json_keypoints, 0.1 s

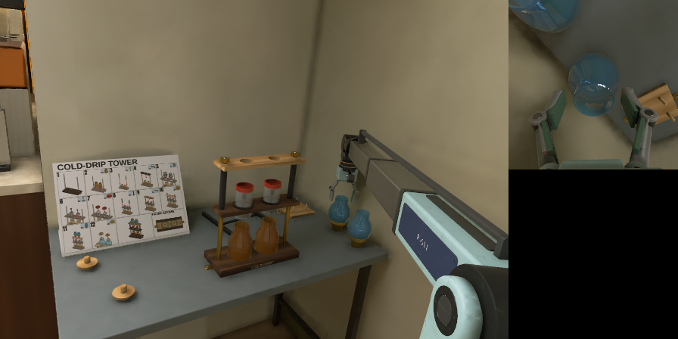R 878 -555 895, 0 0 -100, 56 83 0, 74. Camera -78 466 1433, 81 -50 -32, -50 -86 9
{"arm": {"points": [877.5, -555.3, 1015.0, 851.8, -594.2, 894.8, 904.0, -516.0, 895.1]}}

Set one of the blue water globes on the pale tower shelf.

{"arm": {"points": [877.6, -555.3, 1010.8, 851.9, -594.3, 890.7, 904.1, -516.1, 890.9]}}
